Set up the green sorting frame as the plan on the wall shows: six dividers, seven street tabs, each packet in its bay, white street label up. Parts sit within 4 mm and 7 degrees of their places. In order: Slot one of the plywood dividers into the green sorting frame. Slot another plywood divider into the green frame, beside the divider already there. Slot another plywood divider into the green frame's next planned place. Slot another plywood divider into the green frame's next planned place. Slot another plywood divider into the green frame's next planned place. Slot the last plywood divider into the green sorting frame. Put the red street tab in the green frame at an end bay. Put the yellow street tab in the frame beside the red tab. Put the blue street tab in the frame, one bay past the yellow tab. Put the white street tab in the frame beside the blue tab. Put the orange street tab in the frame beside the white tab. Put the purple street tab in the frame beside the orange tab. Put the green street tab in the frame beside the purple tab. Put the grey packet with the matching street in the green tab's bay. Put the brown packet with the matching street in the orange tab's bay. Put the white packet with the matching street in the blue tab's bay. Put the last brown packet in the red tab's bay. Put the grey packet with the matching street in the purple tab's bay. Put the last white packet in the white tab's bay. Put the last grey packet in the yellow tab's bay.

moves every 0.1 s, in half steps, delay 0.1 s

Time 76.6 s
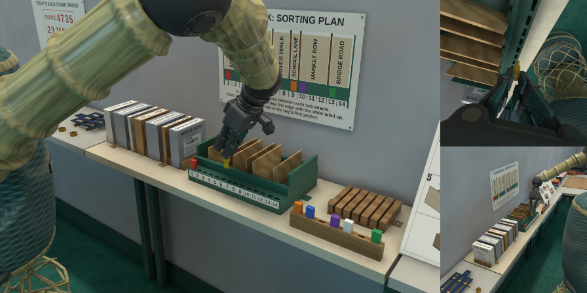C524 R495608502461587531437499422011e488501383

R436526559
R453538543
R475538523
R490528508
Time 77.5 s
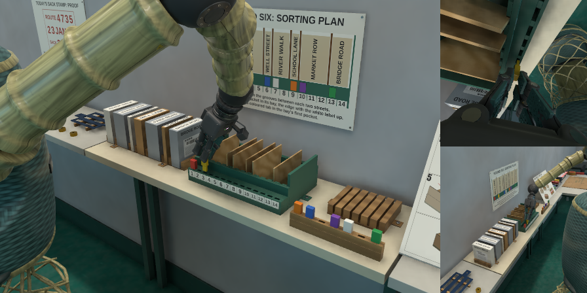C524 R484617512461587531437499422011e491502394

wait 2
R500502500
R502506499
R500508500
R496510502
R496510502
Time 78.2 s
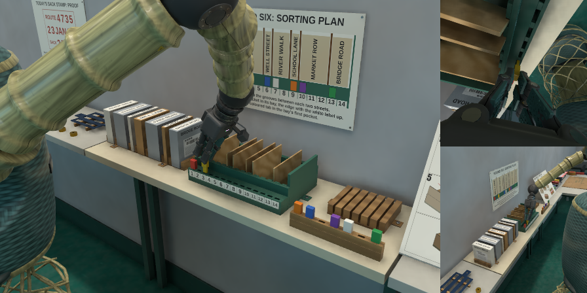C524 R484619512461587531437499422011e491503395

R500510500
hold
R500502500
hold
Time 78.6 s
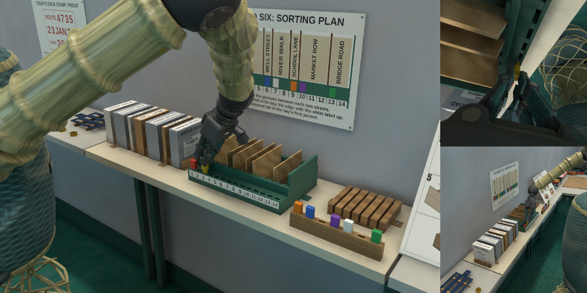C524 R484620512461586531437499422011e492503395

hold
R500506500
R500512500
R500514500
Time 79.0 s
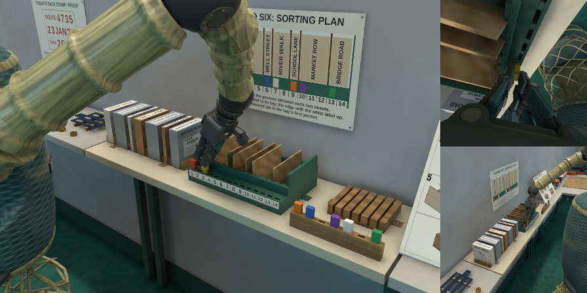C524 R484621512461586531437499422011e492504396

R500510500500500500510
R500506500500500500507
hold
hold
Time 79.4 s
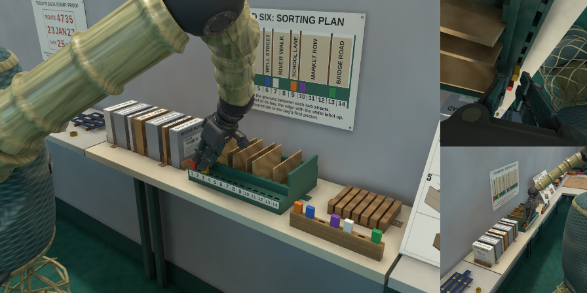C524 R484623512460586531437499422018e493505396

R498496501
R498488501
R500478500
R502470499
